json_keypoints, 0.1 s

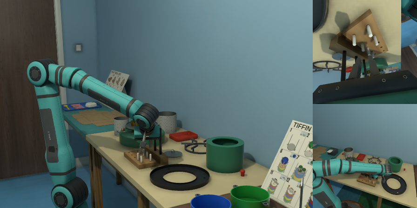R 311 -283 90, 42 49 -76, -76 66 0, 22. Camera -799 -1504 614, 68 71 -20, 72 -70 -2
{"arm": {"points": [260.6, -341.2, 182.2, 327.2, -296.6, 90.5, 295.7, -269.3, 90.4]}}

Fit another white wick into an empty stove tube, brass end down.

{"arm": {"points": [260.4, -341.4, 179.3, 326.9, -296.9, 87.5, 295.5, -269.5, 87.4]}}
